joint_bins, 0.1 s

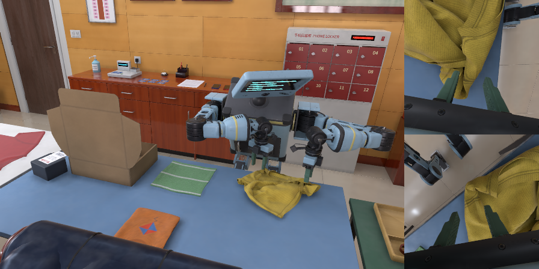R joints 129 3 -85 119 95 -93 -39, 316 47 823, 0 -1 -100, 43 90 -1, 47. L joints 129 72 -85 143 96 -94 -34, 348 279 820, 1 0 -100, -97 26 -1, 45. Torso joints 257. Base. Camera 1572 163 1536, -87 -28 -41, -32 95 1

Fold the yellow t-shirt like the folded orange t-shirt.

125 128 125 128 124 130 128 93 126 131 127 127 125 129 124 88 128 128 128 128
